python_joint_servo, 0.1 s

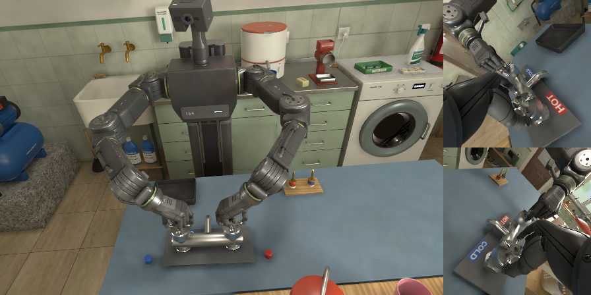R joints 84 23 -83 56 115 -71 -62, 618 -73 117, 0 0 -100, 2 100 0, 37, tips 13 5 105, 13 72 106, 5 36 59, -8 34 53, -18 33 48. L joints 91 22 -98 53 130 -68 -69, 620 76 117, 0 0 -100, 2 100 0, 36, tips 13 -6 105, 12 -73 105, 5 -37 59, -8 -34 53, -17 -33 48. Torso joints 679. Base. Camera 1136 67 735, -82 -1 -57, 3 100 -6
right.servo_j([1.473, 0.398, -1.448, 0.972, 2.004, -1.244, -1.077])
right.gripper.move(0.037)
right.move_thumb(0.013, 0.005, 0.105)
right.move_index(0.013, 0.072, 0.106)
right.move_middle(0.005, 0.036, 0.059)
right.move_ring(-0.008, 0.034, 0.053)
right.move_little(-0.018, 0.033, 0.048)
left.servo_j([1.589, 0.380, -1.708, 0.925, 2.262, -1.180, -1.198])
left.gripper.move(0.036)
left.move_thumb(0.013, -0.006, 0.105)
left.move_index(0.012, -0.073, 0.105)
left.move_middle(0.005, -0.037, 0.059)
left.move_ring(-0.008, -0.034, 0.053)
left.move_little(-0.017, -0.033, 0.048)
torso.move(0.679)
base.move(0.000, 0.000, 0.000)

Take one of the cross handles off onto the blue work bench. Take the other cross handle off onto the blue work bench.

right.servo_j([1.482, 0.401, -1.446, 0.979, 2.005, -1.250, -1.068])
right.gripper.move(0.022)
right.move_thumb(0.013, 0.021, 0.104)
right.move_index(0.014, 0.056, 0.104)
right.move_middle(0.005, 0.036, 0.056)
right.move_ring(-0.008, 0.034, 0.051)
right.move_little(-0.017, 0.033, 0.047)
left.servo_j([1.600, 0.384, -1.706, 0.932, 2.263, -1.187, -1.189])
left.gripper.move(0.022)
left.move_thumb(0.013, -0.022, 0.103)
left.move_index(0.013, -0.057, 0.104)
left.move_middle(0.005, -0.037, 0.056)
left.move_ring(-0.008, -0.034, 0.051)
left.move_little(-0.017, -0.033, 0.046)
